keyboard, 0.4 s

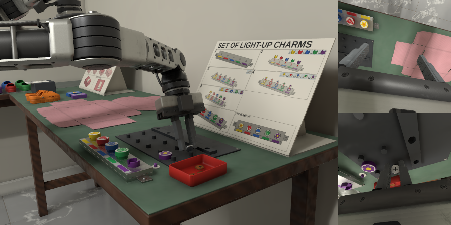R 36 245 726, 16 92 -35, 91 0 41, 19. L -281 30 938, 0 100 0, -55 0 84, 110. Base. Camera 1051, -1 22 98, 100 3 0

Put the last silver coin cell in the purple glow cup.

R> a30 r34 s25 i16 q2 j10 x3
